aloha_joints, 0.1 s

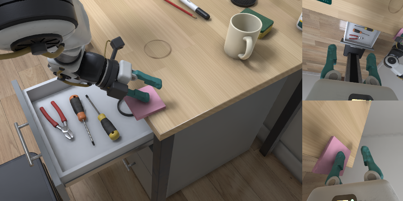R joints 19 79 36 106 32 -77 57, 527 -157 794, 75 -43 -50, 44 -25 87, 39. L joints 0 22 1 104 -1 54 1, 470 172 1012, 0 0 -100, 0 -100 0, 72. Torso joints 674. Camera 292 -545 1336, 32 52 -79, 86 -51 1
[0.001, 0.385, 0.020, 1.808, -0.010, 0.949, 0.023, 1.00, 0.333, 1.374, 0.626, 1.846, 0.553, -1.344, 0.992, 0.55, 0.674]

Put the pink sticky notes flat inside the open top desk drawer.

[0.001, 0.385, 0.021, 1.807, -0.010, 0.949, 0.023, 1.00, 0.328, 1.381, 0.626, 1.839, 0.559, -1.353, 0.994, 0.56, 0.674]
